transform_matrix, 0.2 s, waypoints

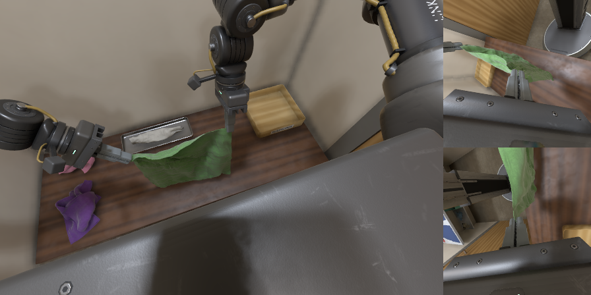R 385 -144 367, -34 11 -94, 94 -1 -34, 2. L 388 142 363, -23 -65 -73, -7 76 -65, 2. Base. Camera 110 -21 820, 43 -16 -89, -34 -94 0
right matrix: 0.050 0.940 -0.338 0.385 0.994 -0.015 0.106 -0.144 0.094 -0.341 -0.935 0.367; gripper: 0.002
left matrix: -0.971 -0.068 -0.231 0.388 0.101 0.755 -0.648 0.142 0.218 -0.652 -0.726 0.363; gripper: 0.002
base: 0.000 0.000 0.000

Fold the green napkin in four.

right matrix: 0.049 0.940 -0.338 0.385 0.994 -0.014 0.105 -0.144 0.094 -0.342 -0.935 0.364; gripper: 0.003
left matrix: -0.971 -0.069 -0.231 0.387 0.100 0.755 -0.648 0.142 0.219 -0.652 -0.726 0.361; gripper: 0.003
